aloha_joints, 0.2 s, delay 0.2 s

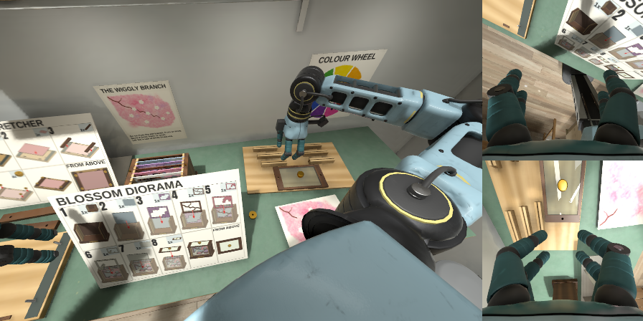R joints 85 101 -84 127 -88 90 58, 335 -399 983, 0 1 -100, -85 52 0, 42, tips 19 -29 131, 19 29 131, -19 29 131, -19 -29 131. L joints 102 64 -72 128 -67 109 -21, 338 216 1125, 0 0 -100, 0 -100 0, 112, tips 19 66 131, 19 -66 131, -19 -66 131, -19 66 131. Torso joints 708. Base. Head -36 51. Camera 114 -46 1402, 51 -38 -77, -59 -80 0
[1.783, 1.121, -1.248, 2.231, -1.162, 1.906, -0.374, 1.00, 0.019, 0.066, 0.131, 0.019, -0.066, 0.131, -0.019, -0.066, 0.131, -0.019, 0.066, 0.131, 1.482, 1.756, -1.459, 2.219, -1.538, 1.572, 1.015, 0.37, 0.019, -0.029, 0.131, 0.019, 0.029, 0.131, -0.019, 0.029, 0.131, -0.019, -0.029, 0.131, 0.708, 0.000, 0.000, 0.000, -0.635, 0.885]

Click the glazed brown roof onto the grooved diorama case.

[1.783, 1.119, -1.250, 2.230, -1.165, 1.907, -0.375, 1.00, 0.019, 0.066, 0.131, 0.019, -0.066, 0.131, -0.019, -0.066, 0.131, -0.019, 0.066, 0.131, 1.473, 1.989, -1.620, 2.165, -1.613, 1.435, 0.738, 0.37, 0.019, -0.029, 0.131, 0.019, 0.029, 0.131, -0.019, 0.029, 0.131, -0.019, -0.029, 0.131, 0.708, 0.000, 0.000, 0.000, -0.635, 0.885]
